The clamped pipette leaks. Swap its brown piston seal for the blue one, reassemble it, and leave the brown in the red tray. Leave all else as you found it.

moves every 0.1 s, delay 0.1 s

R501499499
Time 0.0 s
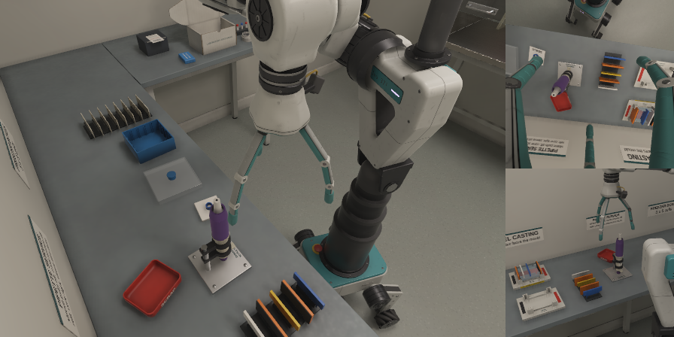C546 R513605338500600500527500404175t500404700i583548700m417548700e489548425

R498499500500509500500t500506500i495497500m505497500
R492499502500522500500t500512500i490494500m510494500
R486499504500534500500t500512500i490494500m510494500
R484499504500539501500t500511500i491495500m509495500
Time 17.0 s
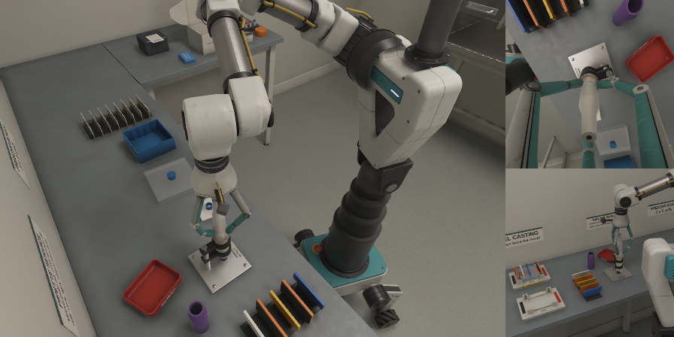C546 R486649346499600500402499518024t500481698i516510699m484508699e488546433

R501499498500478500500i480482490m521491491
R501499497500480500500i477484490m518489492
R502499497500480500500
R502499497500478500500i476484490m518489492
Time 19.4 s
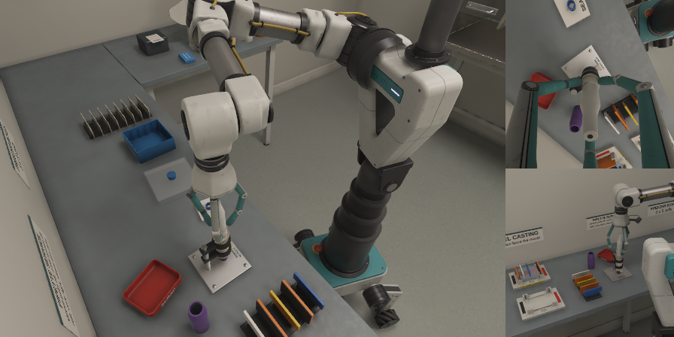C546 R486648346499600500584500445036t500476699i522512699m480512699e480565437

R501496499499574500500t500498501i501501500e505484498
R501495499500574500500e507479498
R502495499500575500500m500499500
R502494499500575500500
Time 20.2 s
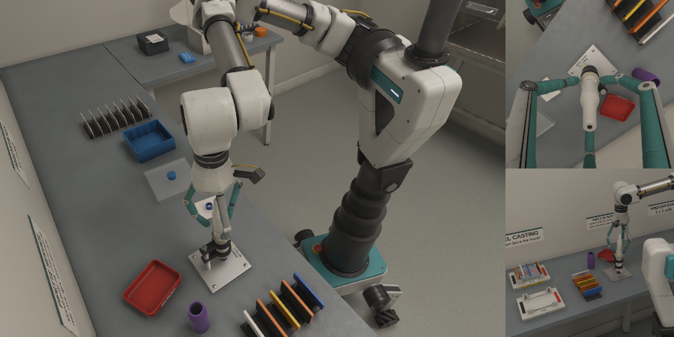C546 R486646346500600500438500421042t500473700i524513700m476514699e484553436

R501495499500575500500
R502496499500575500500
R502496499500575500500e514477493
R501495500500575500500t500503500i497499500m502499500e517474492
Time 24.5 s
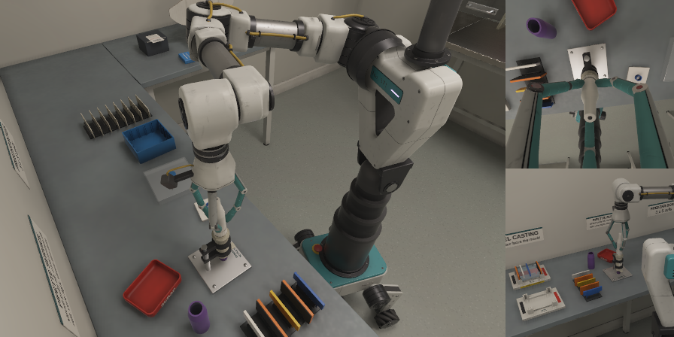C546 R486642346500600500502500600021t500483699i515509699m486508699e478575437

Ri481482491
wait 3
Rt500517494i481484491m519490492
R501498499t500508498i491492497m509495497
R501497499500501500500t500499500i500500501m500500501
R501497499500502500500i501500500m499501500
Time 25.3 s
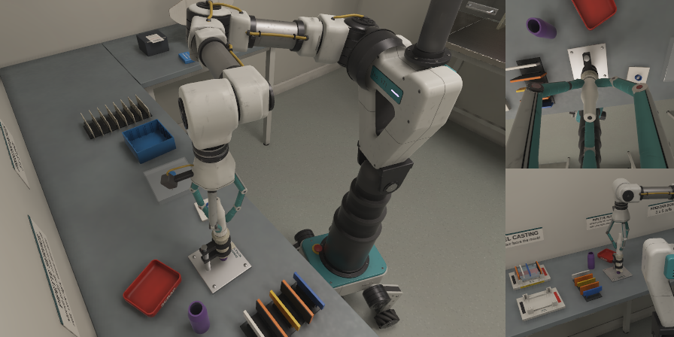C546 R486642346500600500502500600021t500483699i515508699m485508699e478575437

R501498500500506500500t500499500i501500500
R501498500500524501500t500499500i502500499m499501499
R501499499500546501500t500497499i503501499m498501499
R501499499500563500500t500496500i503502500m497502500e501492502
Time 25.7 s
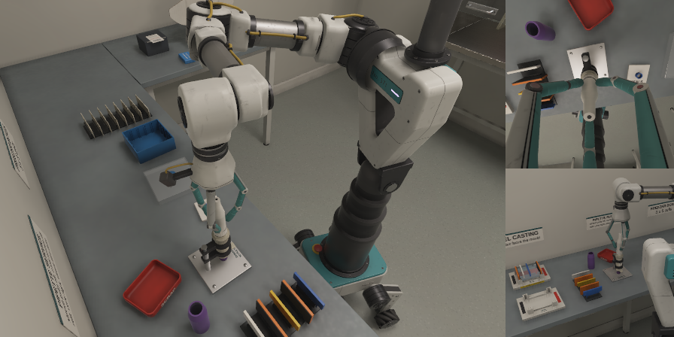C546 R486642346500600500511500599026t500480699i517509700m483510699e478575437

R502500499499570500500t500498500m498501500
R501499499499572500500t500499500e502488502
R502499499500572500500i501501500m499501500
R501499499500573500500m499501501e503486500
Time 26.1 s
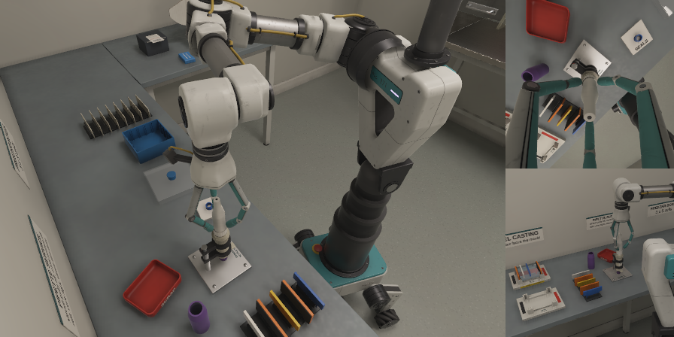C546 R486642346500600500578501563032t500477699i520511700m481511699e478572438

R502500499500573500500t500499501
R501500500500573500500
R502499500500572500500
R502499500500572500500e503487500
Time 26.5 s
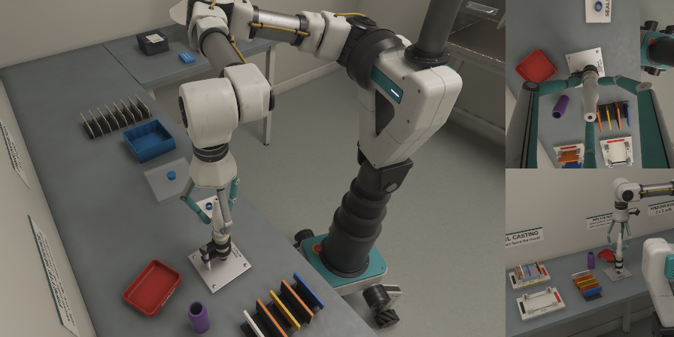C546 R486642346499600500598501481035t500476700i521512700m480512700e479567438

R501499499500573500500
R501499499499573500500e505482500
R502500499499573500500
R501500499499572500500
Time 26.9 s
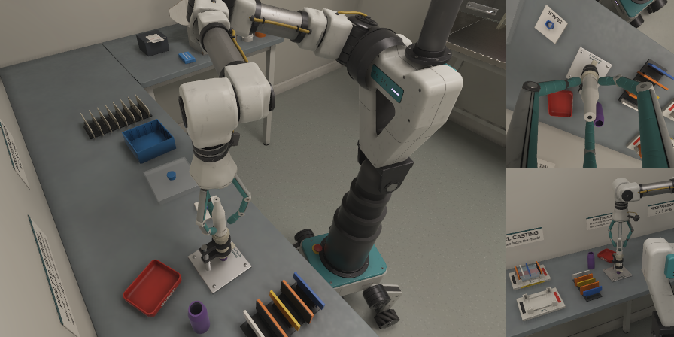C546 R486642346500600500549500413035t500476700i521512700m480512700e481562437

R501499499500572500500e505486499
R502499499500573500500
R501499499500573500500e508480498
R502499500500573500500
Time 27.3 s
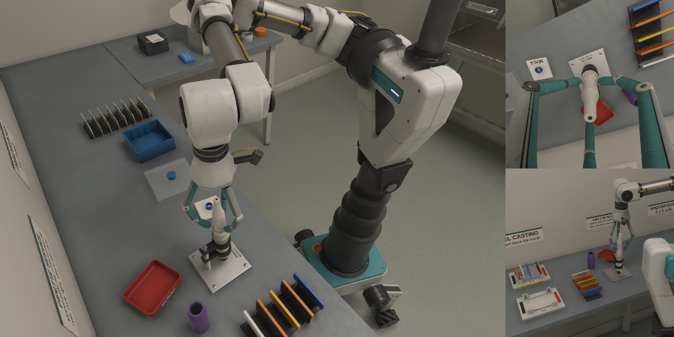C546 R486642346499600500466500406035t500476700i521512700m480512700e482557437

R501499500499573500500
R501499500499573500500e509481497
R501499499499572500500
R501499499500572500500
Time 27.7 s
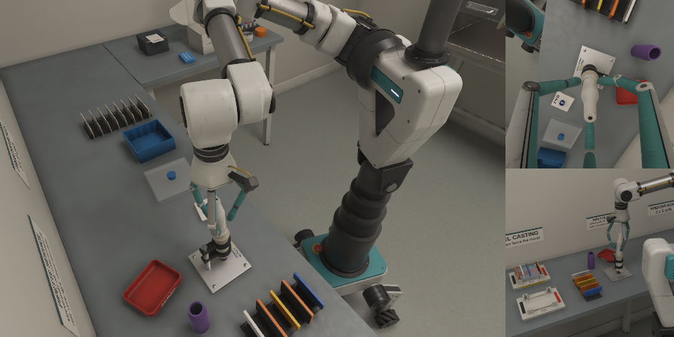C546 R486642346500600500406500465035t500476700i521512700m480512700e485550436

R502499499500572500500t500504500i497499500m503498500e513478493
R501500499500573500500t500506500i496498500m505497500
R501499499499569500500t500506500i496498500m505497500
R501499499500550500500t500506500i496497500m505497500
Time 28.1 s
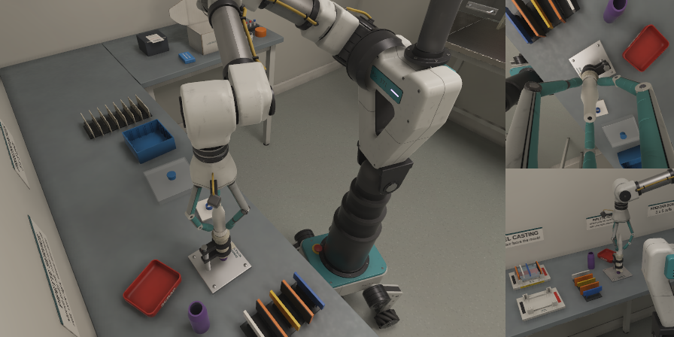C546 R486642346500600500413500548029t500480700i518511699m482510700e490542434

R501499500500523500500t500501500i496497500m501499500
R501499500500484500500t500502499i499500500m502498499e497504502
R501499500500453501500t500508497i492497497m508494497
R501499500500433501500t500514495i486493494m515490494
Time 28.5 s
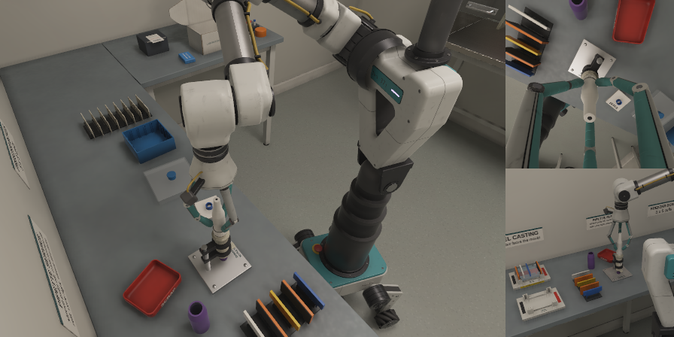C546 R486642346500600500436500577024t500482700i516509700m484510700e492539433

R501499500501427500500i487491495m515492494e484526507
R501499500501426500500
R501499500501426500500t500513496i487491495m516492494e488523504
R501499499500425500500
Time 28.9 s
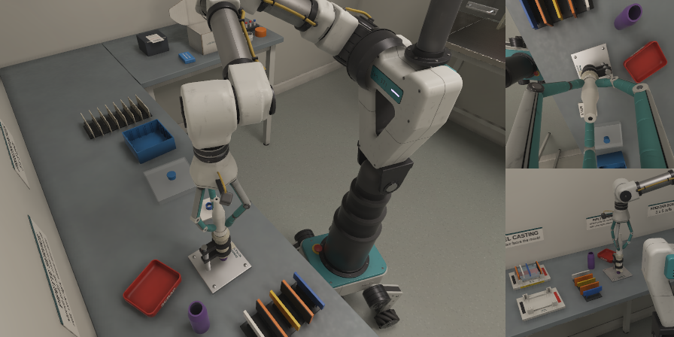C546 R486642346500600500400500506022t500483699i515509699m485509699e487547435

R501499499500425500500e490521504
R501499499500425500500i487491495
R501499499500425500500
R501499499501425500500e492521503
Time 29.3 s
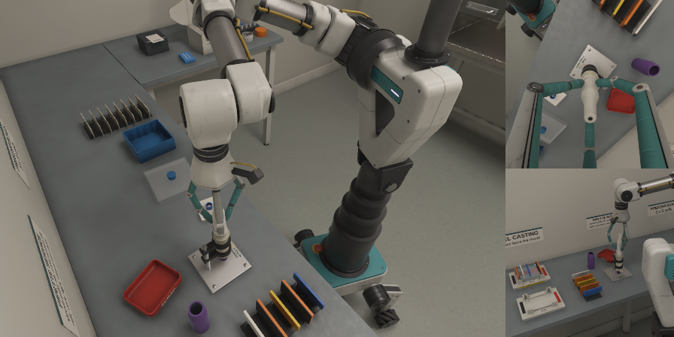C546 R486642346500600500433500426022t500483699i515509699m485509699e484554437

R501499499501425500500
R501498499501425501500e495516501
R502499499500425501500
R501499499500425500500e496513501
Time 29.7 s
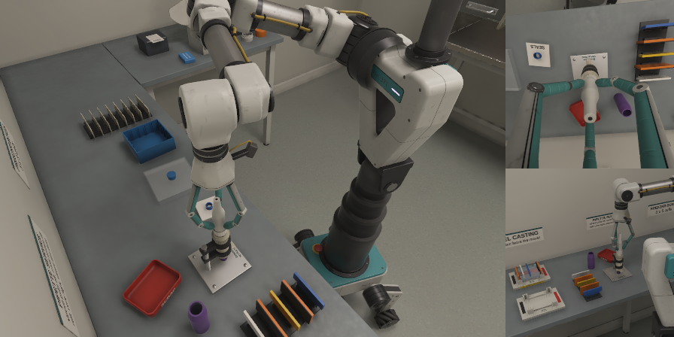C546 R486642346500600500515500401022t500483699i515509699m485509699e481561437

R501498499501425500500
R502498499501425500500
R502498499500425501500e496516500
R502498500500425500500t500514496i485489494m517491494
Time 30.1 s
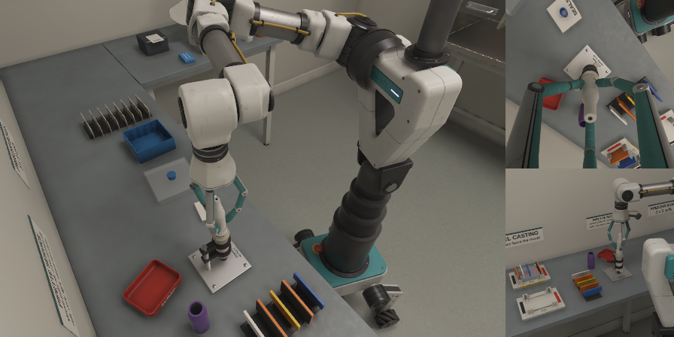C546 R486642346500600500586500450022t500483699i515509699m485509699e480566437

R502497500500425500500i484488493m518490493e497512502
R502497500501425500500t500515495i483488493m519489493
R501496500500425501500t500517494i482488492m520489492e498510500
R501497500500425501500e498510501
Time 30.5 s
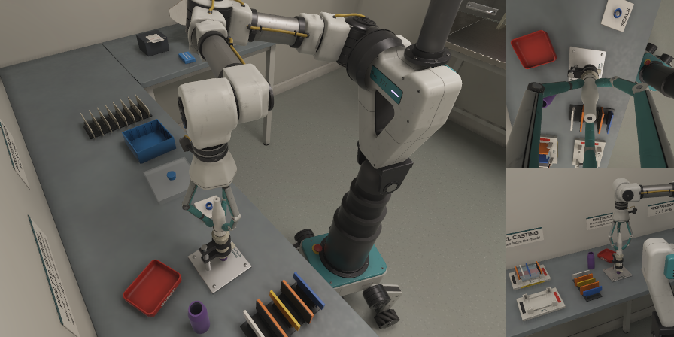C546 R486642346500600500593500536021t500483699i515508699m485509699e478570438

R501497500500425500500t500516495
R501497500501425500500
R501497500500429500500e499509498
R501497500500450501500
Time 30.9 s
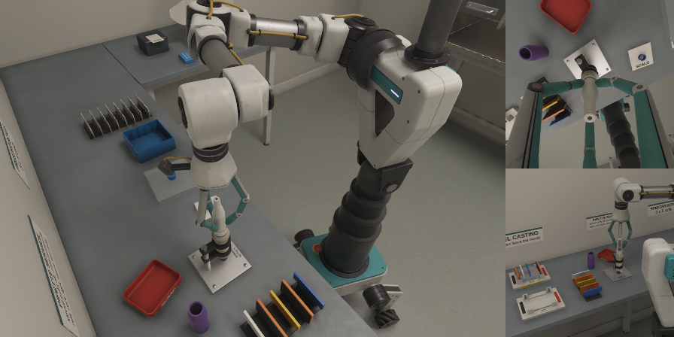C546 R486642346500600500531500595021t500483699i515508699m485509699e478575437

R501497500500474501500
hold
R501497500500498500500
hold
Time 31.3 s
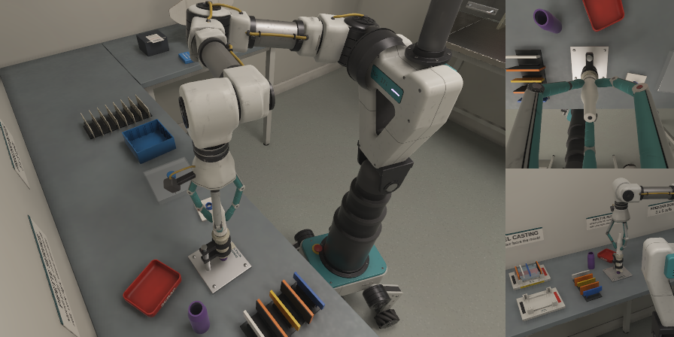C546 R486642346499600500487500599021t500483699i515508699m485508699e478576437

hold
R501499500
hold
hold
hold
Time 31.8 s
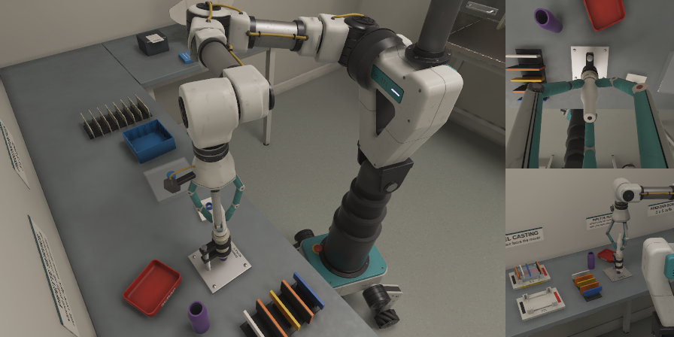C546 R486642346500600500487500599021t500483699i515508699m485508699e478576437

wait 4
Rt500515495i484488493m519490492
R501498500500501500500t500507498i492494497m509495497
R501497500t500499500i500501500m500500501
R501496499500502500500i501501500m499501500
R501497499500506500500t500499500i501501500m499501500
R502498499500525500500t500499500i502501500m499501499
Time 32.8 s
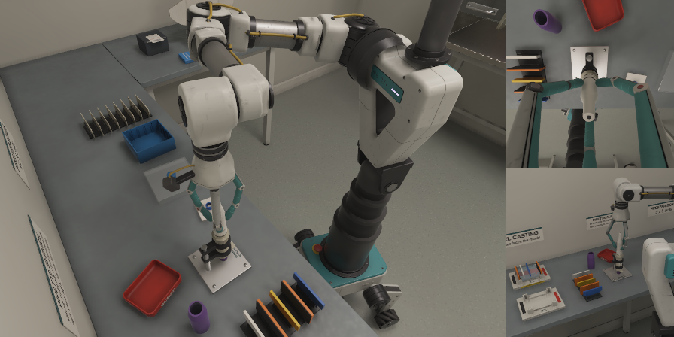C546 R486642346500600500488500599025t500481700i516509699m484509700e478576438

R502499499500547500500t500497500i503502500m498501500
R502500499500564500500t500496500i503502500m496502500e501492501
R502500499500571500500i503502500
R501499500500574500500e502488501
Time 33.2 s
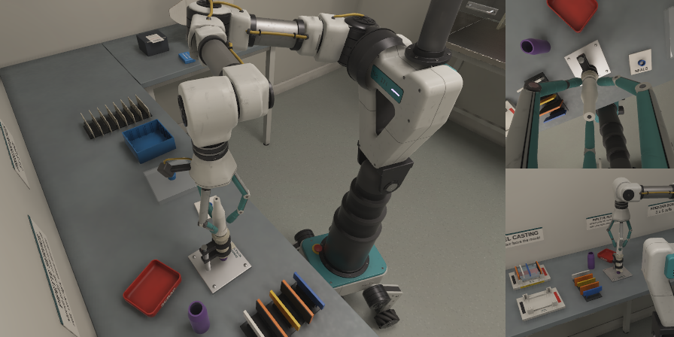C546 R486641346500600500532500595031t500478700i519511699m481511700e478574438

R501499500500575500500
R501499500500575500500e502489501
R502500499500575500500
R501499499500575500500e503487499
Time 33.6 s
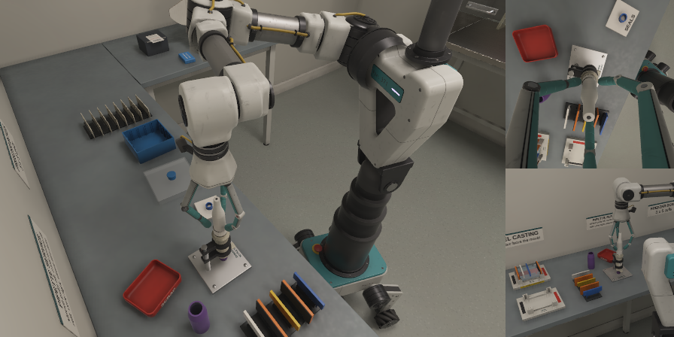C546 R486641346500600500597500525035t500476700i521512699m479512700e479570438

R501499499500575500500
R501499499500574500500e503485501
R502500499500574500500
R501500499500575500500
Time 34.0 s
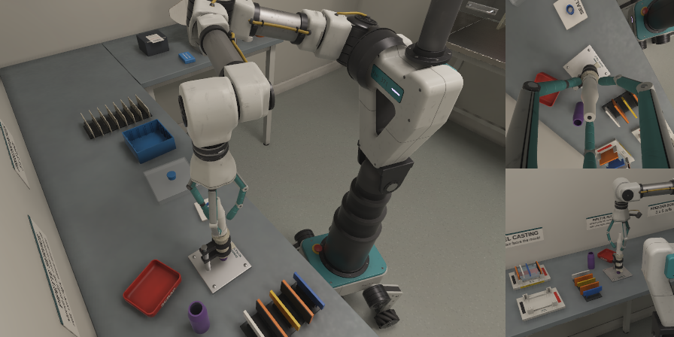C546 R486642346500600500581500441035t500476700i521512699m479512700e480566438

R502499499500575500500e505484500
R502498500499575500500
R502499499499574500500
R501499499500575500500e506483499
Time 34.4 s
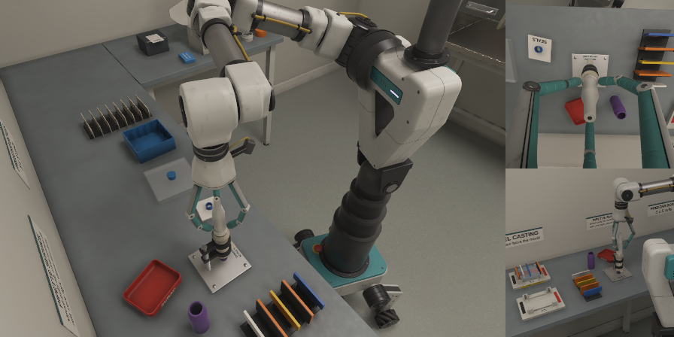C546 R486642346500600500504500400035t500476700i521512699m479512700e481560437

R501500499500575500500
R501499499500575500500
R502500500500574500500e507483499
R500499500499574500500
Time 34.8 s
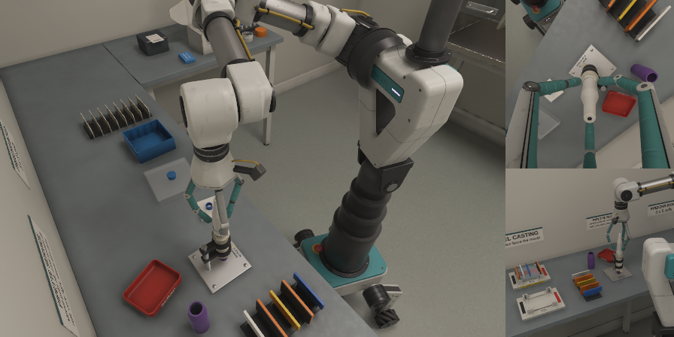C546 R486642346500600500425500434035t500476700i521512699m479512700e483554436

R501499500499575500500e510479496
R502499499500575500500
R502499499500575500500t500503500i498499501m503498500e513477493
R501499499500575500500t500506500i496498501m505497500
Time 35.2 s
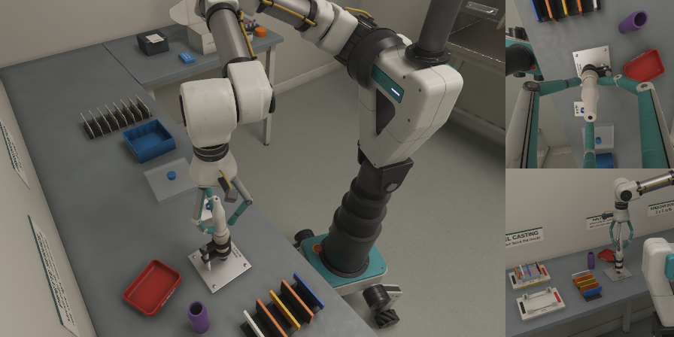C546 R486642346500600500401500516035t500477700i521512699m479512700e487547435

R501499499500571501500i496498500m505497500
R501499500500550500500t500506500i494497500m505497500e510485495
R501499499500523500500t500501500i494497500m505497500
R500499499500485500500t500502499i498499499m502498499
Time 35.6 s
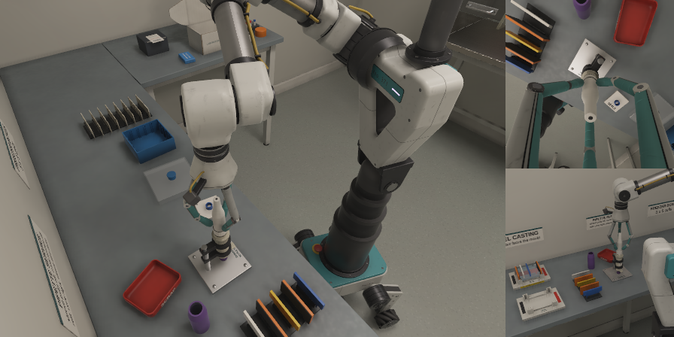C546 R486642346500600500438500579024t500482700i517509700m484509700e491540433

R501499500500454501500t500508497i492496496m509494496
R501500500500434500500t500514495i485492493m517490493e485523509
R501499500500426500500t500515495i484489493m519491492
R501499499500425500500t500512496i488491495m515494494
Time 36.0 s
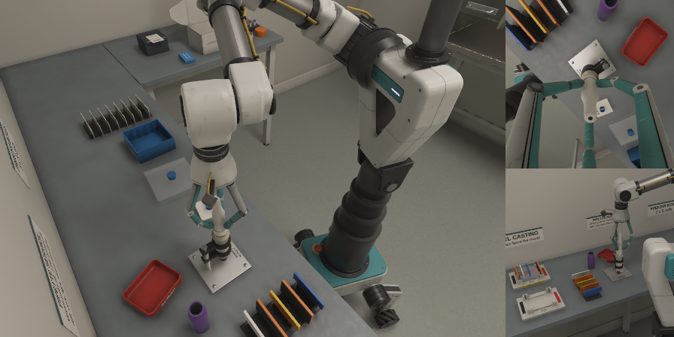C546 R486642346500600500408500539022t500483699i515510699m485507700e489543434

R501499499500425500500i488490496e488523505
R501498499500425500500m515495495
R501498499501425501500i488489495m516494495
R501499499501425501500t500511497m515494495e491522502
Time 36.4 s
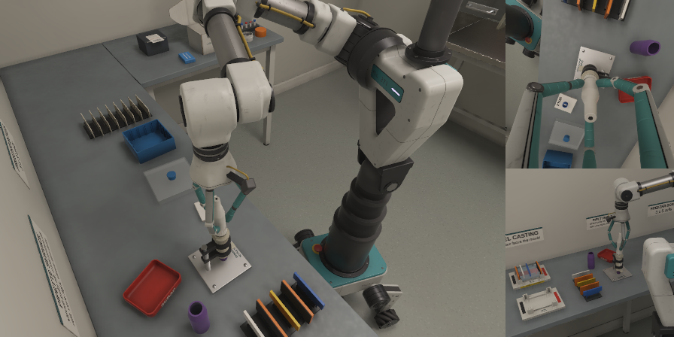C546 R486642346500600500412500452022t500483699i515510700m485508699e485551436

R501499499501425500500
R501499499500425500500e493518503
R502499499500425500500
R502498499500425500500
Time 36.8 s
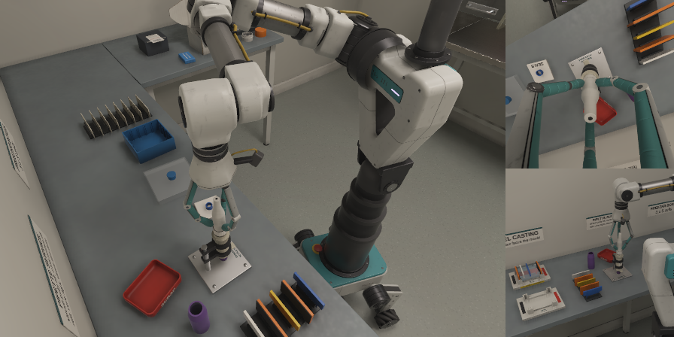C546 R486642346500600500471500404022t500483699i516509699m486509699e482558437

R502499499501425500500t500512496i485491494m515492494e495516499
R502499499501425500500t500513496i484490494m516491494
R502499500501425501500t500514495i483490493m517490493
R502498500500425501500i483489493m518490493e496515501
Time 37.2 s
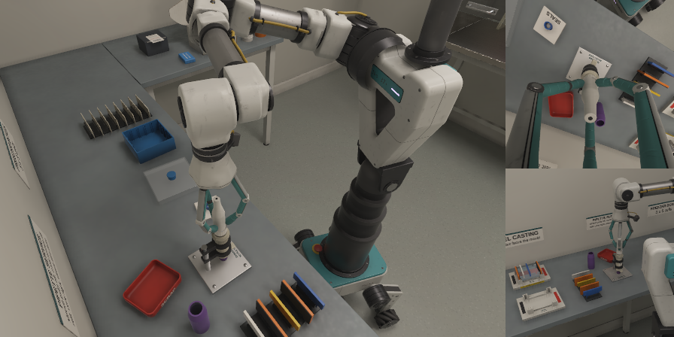C546 R486642346500600500565500424022t500483699i516509699m486509699e480564437

R502498500500425500500t500515495i482488493m519490492
R502497500501425500500m520489492e497512501
R501497500501425500500
R501496500500425501500e498510500
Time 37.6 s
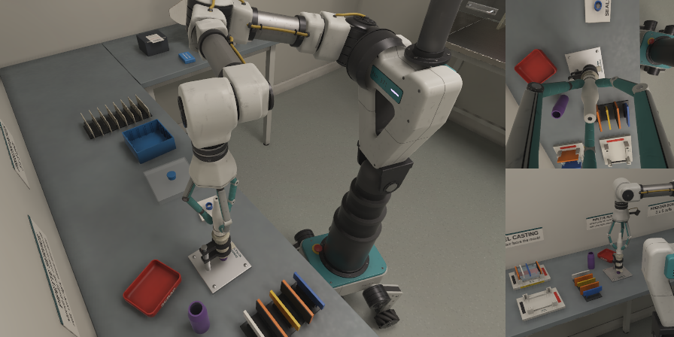C546 R486642346500600500600500503021t500483699i515509699m485508699e479569438

R501497499500425500500e498511500
R501498500500426500500
R502499499501426500500e498512500
R501499500500425501500i480489492
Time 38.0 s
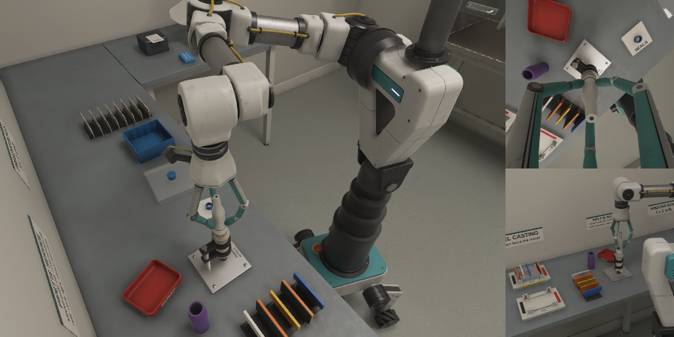C546 R486641346500600500561500580021t500484699i516508699m486509699e478572437

R501499500500429501500e499507499
R501499500500450500500
R501499499500474500500
hold
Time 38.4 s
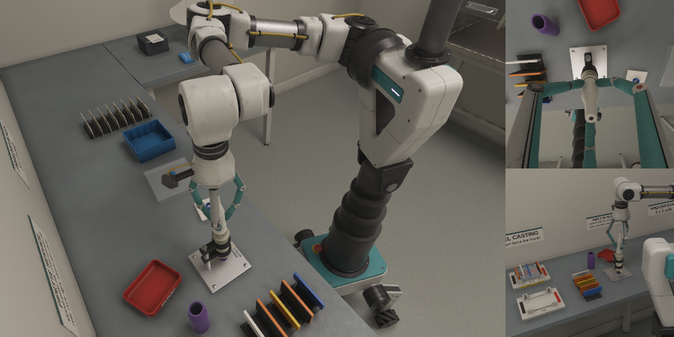C546 R486641346500600500491500600021t500483699i515509699m486509699e478575437

hold
hold
R501489500
R502479500i480489492m519487492
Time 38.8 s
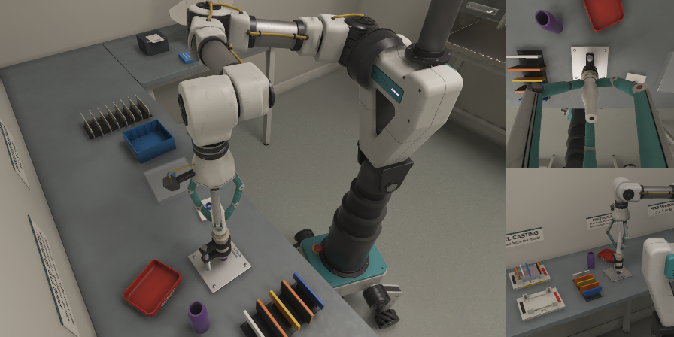C546 R486641346500600500487500599021t500484699i516509699m486509699e478575437

R502468500
R502464500
R503463501
R505467505
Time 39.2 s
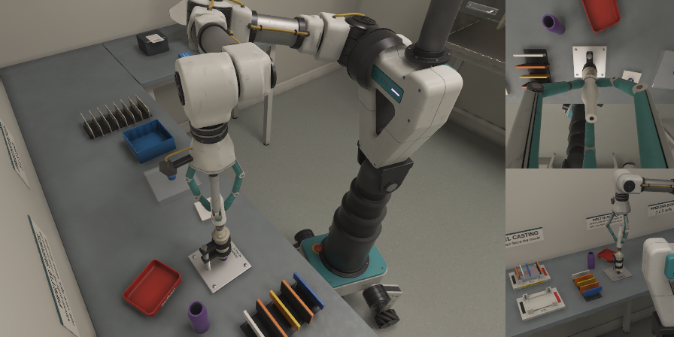C546 R486631346500600499487501599021t500484699i515509699m486508699e478571437

R511483515
R516501524501501500500e497500523
R521523532e495508531
R523536535501502500500
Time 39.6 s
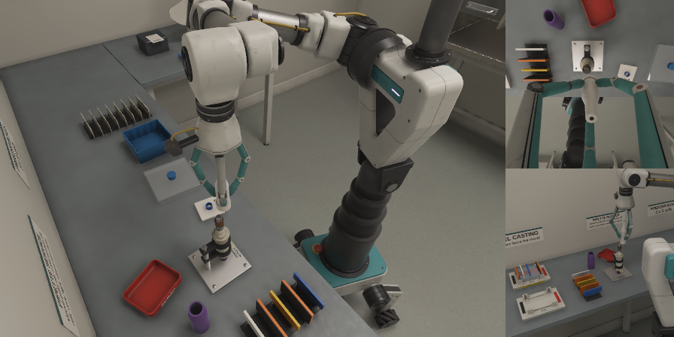C546 R490626352499600500488500599021t500484699i515509699m486508699e479568441

R523546535
R522551533500502500500
R520554529
R518556526500502499500
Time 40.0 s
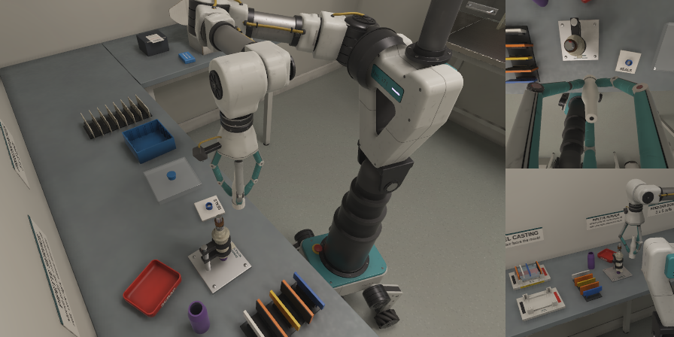C546 R497642364499600500490500599021t500484699i515509699m486508699e477574452

R515558521
R511559517501502500500e499534516
R507557510e500532509
R505550505500501500500e501528506
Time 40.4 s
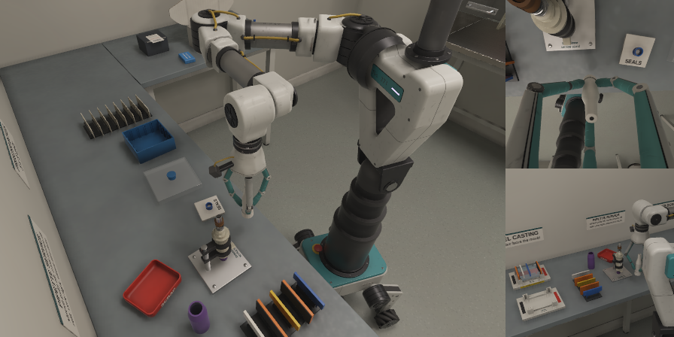C546 R501662371500600500492500600021t500484699i515509699m486508699e476587459

R503537501
R502524500
R501511499
hold
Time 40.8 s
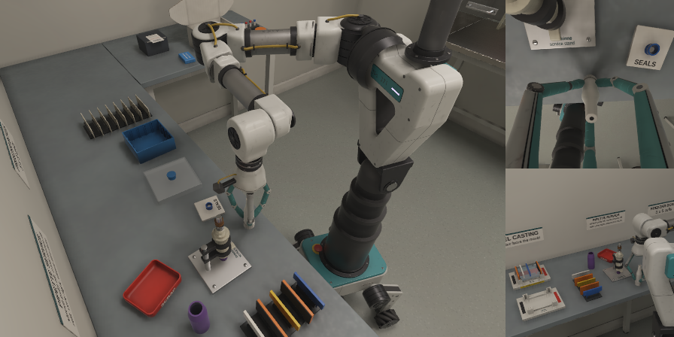C546 R502675372500600500492500600021t500484699i515509699m486508699e476595460

hold
hold
Rt500507498i490495497m510493497
Rt500500501i500500501m500500501
Rt500499500i501500500m499500500
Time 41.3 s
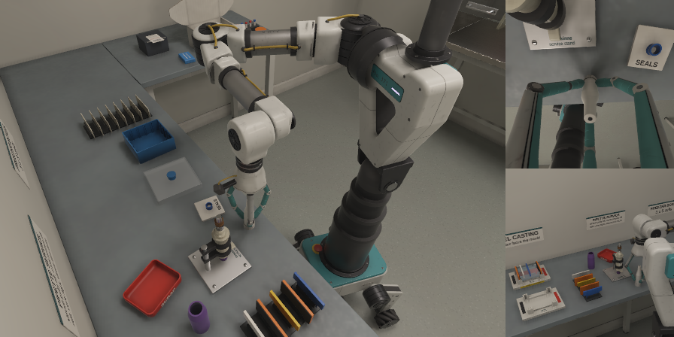C546 R502676372500600500492500600022t500483699i516509699m485508699e476596460

Rt500499500i501501500m499501500
Rt500498499i501501499m499501499
Rt500498500i502501500m498501500
R501498499t500494500i505503500m494503500
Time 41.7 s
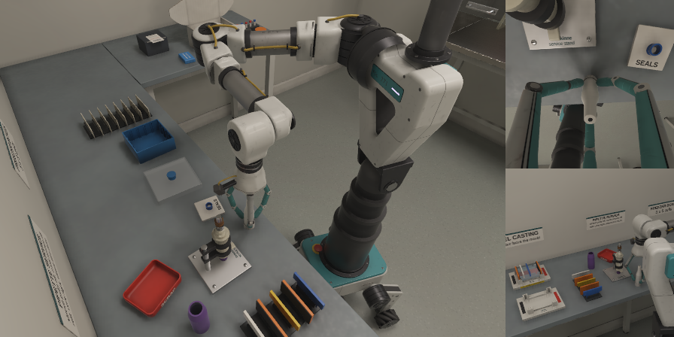C546 R502676372500600500492500600027t500480699i517510699m483510699e476596460

Ri504502500m495503500
hold
hold
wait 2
R501487500t500497500i503502500m497501500
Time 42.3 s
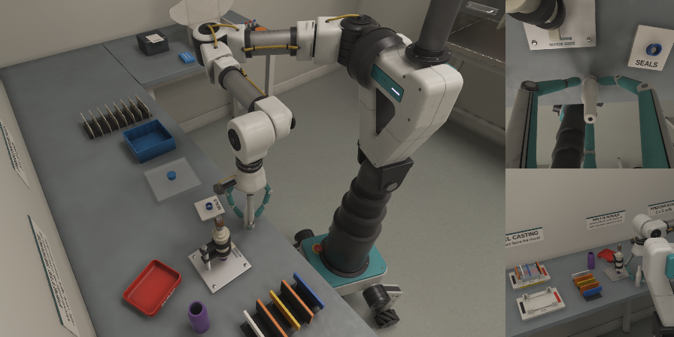C546 R502676372500600500492500600037t500475699i522512699m478513699e476596460

R501473500
R501455499m498501500
R501443499t500503500i497498500m503499500
R499436495500502501500i495497499m505498499
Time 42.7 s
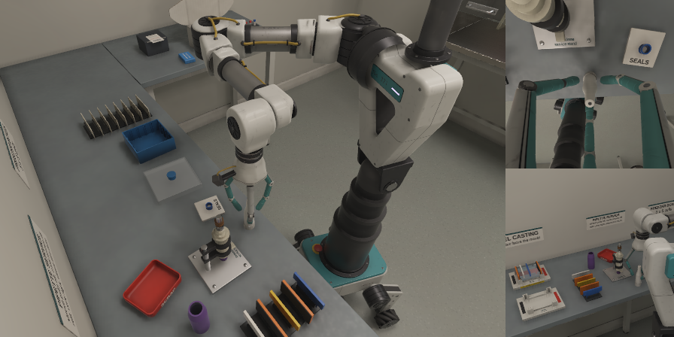C546 R502666372500600500492500600043t500472699i524514699m476514700e476591460

R495436489500504500500t500509498i488493497m512493497
R489440478501506500500t500501500i498499500m502498500
R483446468501507500500i503502501m497501501e503466473
R477453458501508500500
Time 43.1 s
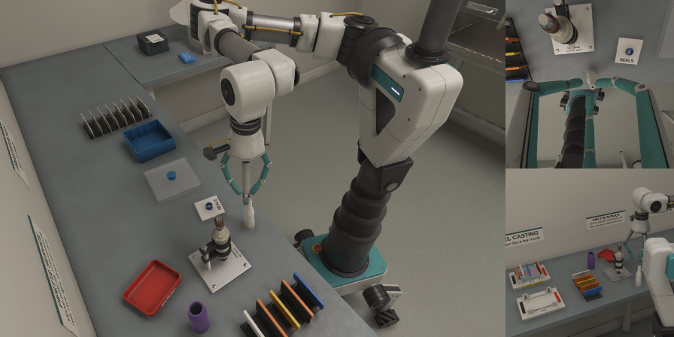C546 R499645368499600500497500600028t500478699i517510698m483509698e476579457

R474460454500508500500
R473472453500508500500
R475485457500507500500
R483504468499505501500
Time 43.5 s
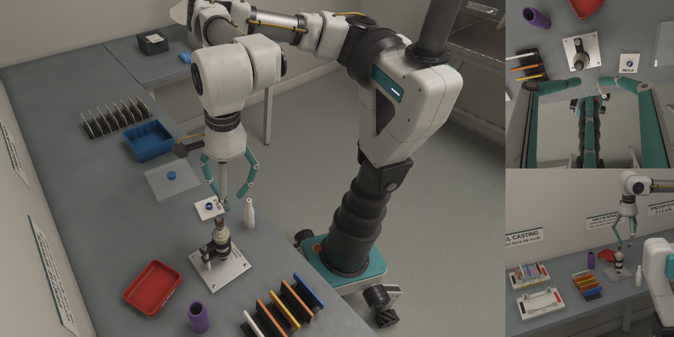C546 R490632353500600500507500600036t500476699i521512699m479512699e478570444

R490519481499503501500t500502500i498499500m502499500
R497527493499502501500i497498499m504498499
R499525498t500508498i489494497m511494497e498511500
R501516500t500501500i499500500m501500500e499506501
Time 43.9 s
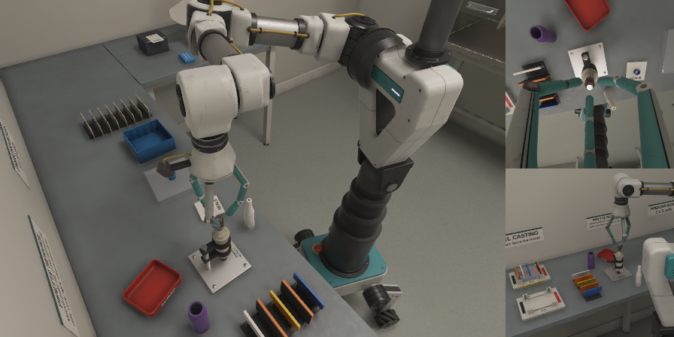C546 R486638346500600500511500599030t500478699i519511699m482510699e478573437

Rt500507498i492496498m508496498e499504502
Rt500497501i505502502m495503502
Rt500499501i501500501m499500501
Rt500501502i500500502m496502502
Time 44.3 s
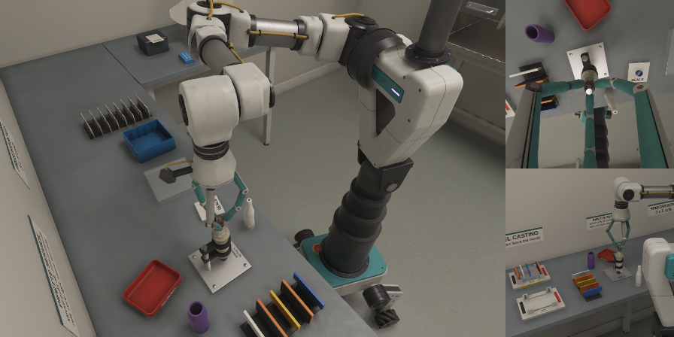C546 R486641346500600500511500599023t500482698i515509698m485509698e478575437

Rt500503501
Rt500505500i497498500
Rt500505500i496497500
Rt500501500i496498500
Ri500500501
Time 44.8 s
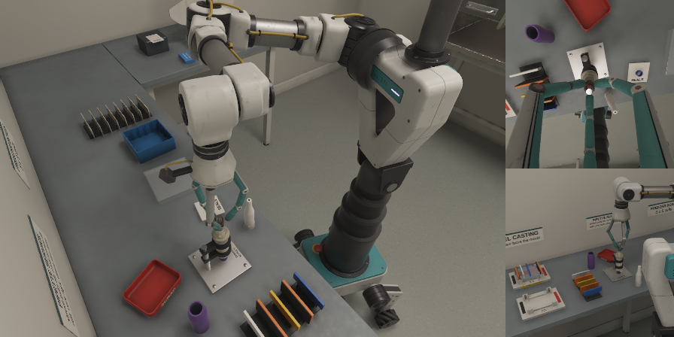C546 R486641346500600500511501599020t500485700i513507699m483510700e478575438

Rt500508497i492495497m509495497
Rt500515495i485491493m517491494
Rt500510496i489494495m510494496
Rt500511497i488492495m509495497
